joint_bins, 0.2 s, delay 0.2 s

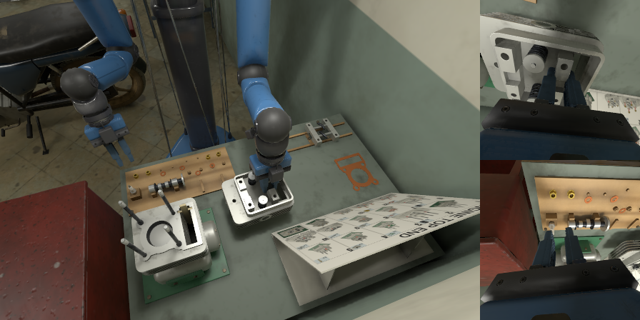R joints 5 -22 138 11 -95 -25, 368 -197 118, 39 16 -91, -38 92 0, 21. L joints -3 9 108 -3 -109 13, 505 202 100, 14 3 -99, -19 98 1, 19. Torso joints 666. Base. Camera 803 72 714, -54 9 -84, 15 99 1

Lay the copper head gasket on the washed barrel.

128 128 128 128 128 128 57 125 132 118 130 134 131 0 128 128 128 128
